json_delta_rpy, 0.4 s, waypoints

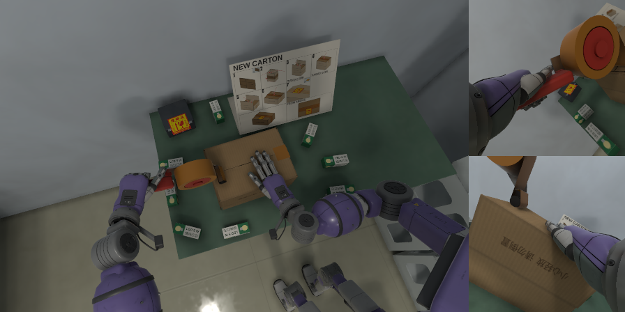R 512 100 133, 46 7 -88, 89 -5 46, 31, tips 55 104 74, 27 145 95, 4 156 99, -17 148 93. L 613 431 287, 40 -3 -91, -82 44 -37, 0, tips 64 -97 78, 22 -43 78, 5 -41 72, -12 -43 67. Base. Camera 351 280 987, 32 -15 -94, -41 -91 0

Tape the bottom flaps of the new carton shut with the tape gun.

{"right": {"position": {"x": -0.8, "y": -0.9, "z": -11.6}, "rotation": {"roll": -0.7, "pitch": 1.3, "yaw": -0.1}, "grip": 0.30, "thumb": {"thumb_x": 0.9, "thumb_y": -1.0, "thumb_z": 1.0}, "index": {"index_x": 0.0, "index_y": -3.0, "index_z": 4.0}, "middle": {"middle_x": 0.0, "middle_y": -4.2, "middle_z": 4.6}, "ring": {"ring_x": -1.3, "ring_y": -6.2, "ring_z": 7.3}}, "left": {"position": {"x": 17.2, "y": 47.7, "z": -1.4}, "rotation": {"roll": -0.7, "pitch": -0.2, "yaw": 0.0}, "thumb": {"thumb_x": 0.8, "thumb_y": 1.4, "thumb_z": 1.6}, "index": {"index_x": 0.2, "index_y": 0.9, "index_z": -5.6}, "middle": {"middle_x": 0.0, "middle_y": -1.2, "middle_z": -6.8}, "ring": {"ring_x": -0.1, "ring_y": -1.5, "ring_z": -4.7}}, "base": {"forward": 0.1, "left": -0.1, "turn_left": 0.0}}
